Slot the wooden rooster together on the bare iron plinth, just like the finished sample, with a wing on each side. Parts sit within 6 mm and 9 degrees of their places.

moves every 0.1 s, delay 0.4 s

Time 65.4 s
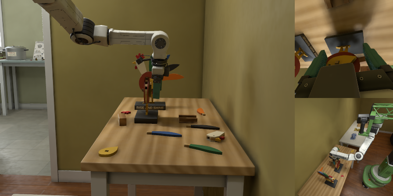C511 R510560596497598520483519403086e430492597

R501501463503519501500
R500502464503519501500
R498502464503518501500e512497497
R497503464504518501500
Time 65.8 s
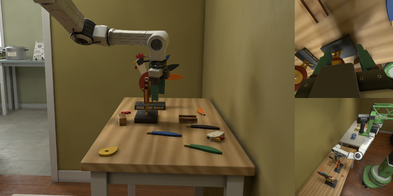C511 R511561581503597523456522413066e432493596

R497504464504518501500
R496504464504518502500
R495504464504518502500
R494505465505518502500
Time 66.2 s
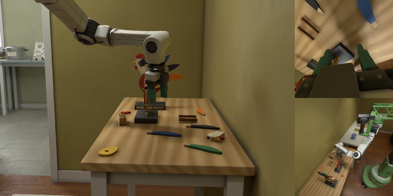C511 R510562565508596527434526429066e437492595

R493506465505518502500
R491506465505518502500
R489506466505518502500
R487506467505518502500
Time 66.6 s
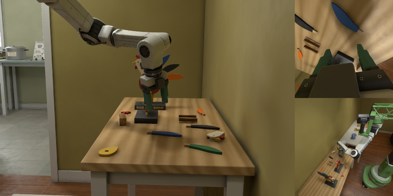C511 R508564550514594530417528452066e444493591

R485506468506518503500
R483505469506518503500
R481504469506517503500
R479504471507517503500
